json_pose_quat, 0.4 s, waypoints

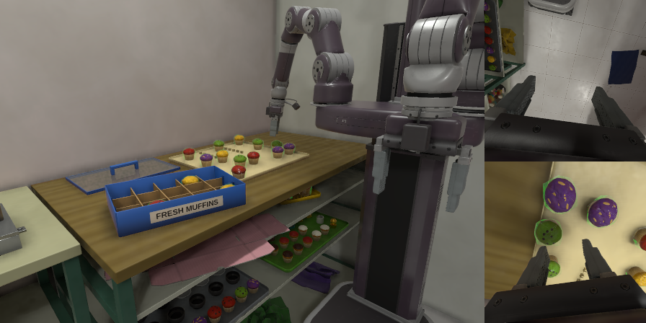R -99 -544 100, 7 -8 -99, 87 49 2, 55. L 465 175 173, 0 0 -100, 0 100 0, 94. Base. Camera 967 282 358, -69 -67 -28, -69 72 -2
{"right": {"position": [-0.099, -0.544, 0.100], "rotation": [0.048, 0.507, 0.861, -0.018], "gripper": 0.055}, "left": {"position": [0.465, 0.175, 0.173], "rotation": [0.001, 0.000, -1.000, -0.001], "gripper": 0.094}, "base": [0.000, 0.000, 0.000]}

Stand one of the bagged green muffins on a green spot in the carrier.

{"right": {"position": [-0.128, -0.557, 0.099], "rotation": [0.045, 0.506, 0.861, -0.021]}, "left": {"position": [0.466, 0.175, 0.173]}}
